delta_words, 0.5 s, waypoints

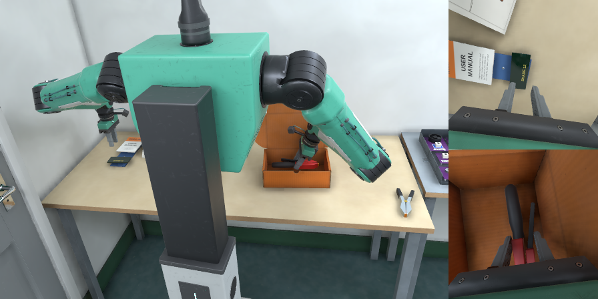R 232 879 1362, -38 90 21, 13 -17 98, 41. L -596 799 1539, -1 100 0, -21 0 -98, 30. Base. Camera 925, -5 50 87, 100 9 0

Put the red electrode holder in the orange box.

R down 20 tipaway 0 close 10 L right 0 B500500500
